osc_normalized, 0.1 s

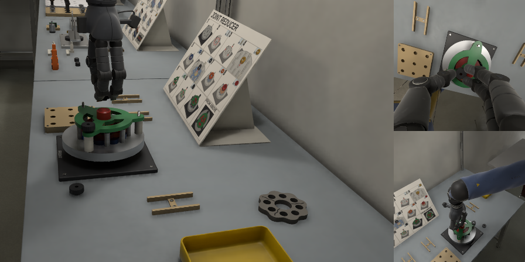R 497 -454 147, 0 -1 -100, -7 -100 1, 15, tips 0 -19 177, 15 20 178, -15 18 178. Base. Camera 141 -1259 450, 56 72 -41, 81 -58 8

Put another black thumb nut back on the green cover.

[-0.047, 0.072, -0.011, 0.006, 0.002, 0.212, 1.00, 0.000, 0.000, 0.000, 0.000, 0.000, 0.000, 0.000, 0.000, 0.000, 0.000, 0.000, 0.000]
